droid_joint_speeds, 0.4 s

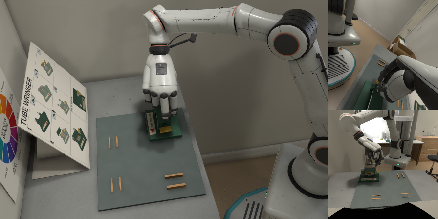R joints 8 27 80 -10 117 -168, 575 24 134, -1 0 -100, -45 89 0, 15, tips 21 48 176, 34 83 178, 8 87 177, -15 60 80, -31 59 72. Torso joints 396. Base. Camera 251 732 934, 30 -63 -72, -91 -41 -2

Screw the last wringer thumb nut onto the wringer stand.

[0.00, 0.01, 0.05, 0.04, -0.07, 0.01, 0.99, 0.000, 0.000, 0.000, 0.000, 0.000, 0.000, 0.000, 0.000, 0.000, 0.000, 0.000, 0.000, 0.000, 0.000, 0.000, 0.000, 0.000, 0.000, 0.000]
